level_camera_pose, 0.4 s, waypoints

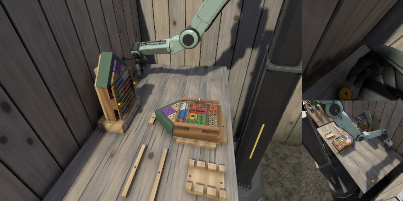R -140 598 1163, 0 100 0, 2 0 100, 37, tips 19 28 149, 31 84 150, 8 84 150, -13 48 80. Base. Camera 637, -6 59 80, 99 10 0
R465649541500600500502500600037t500500500i500500500m500500500r500500500 B500500500

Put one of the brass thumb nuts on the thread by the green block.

R465655541500600500502500600037t500499500r499500499
